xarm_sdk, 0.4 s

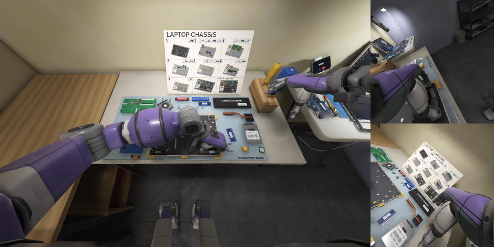R 429 -334 205, 0 0 -100, 94 33 0, 96, tips 15 -12 123, 21 106 124, 4 106 125, -13 107 122. L 310 -116 26, -13 1 -99, -2 100 1, 21, tips 17 -22 107, 17 -70 108, 6 -45 63, -11 -43 56. Base. Head 0 60. Camera 150 0 544, 50 0 -87, 0 -100 0
right.set_servo_cartesian([429.5, -334.3, 205.4, -179.9, -0.2, 109.5])
right.set_gripper_position(850)
right.move_thumb(15.0, -12.1, 123.0)
right.move_index(21.1, 105.7, 124.2)
right.move_middle(4.0, 106.4, 125.3)
right.move_ring(-12.5, 106.8, 121.6)
left.set_servo_cartesian([309.7, -115.6, 26.4, 179.2, -7.5, -178.9])
left.set_gripper_position(184)
left.move_thumb(17.5, -21.6, 107.2)
left.move_index(17.0, -69.6, 108.1)
left.move_middle(6.2, -45.3, 62.6)
left.move_ring(-10.8, -43.0, 55.8)
base.move(0.0, 0.0, 0.0)
head.move(0.0, 60.0)

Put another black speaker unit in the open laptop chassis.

right.set_servo_cartesian([429.7, -334.2, 205.2, -179.9, -0.3, 109.5])
right.move_thumb(14.9, -12.0, 123.1)
right.move_index(21.1, 105.6, 124.2)
right.move_middle(3.9, 106.3, 125.3)
right.move_ring(-12.6, 106.7, 121.6)
left.set_servo_cartesian([309.5, -116.3, 23.7, 179.2, -7.0, -178.9])
left.set_gripper_position(47)
left.move_thumb(15.5, -27.7, 104.2)
left.move_index(18.2, -61.7, 105.1)
left.move_middle(6.3, -45.0, 62.8)
left.move_ring(-10.8, -43.0, 55.7)
base.move(-0.1, 0.1, 0.0)
head.move(-0.1, 60.0)
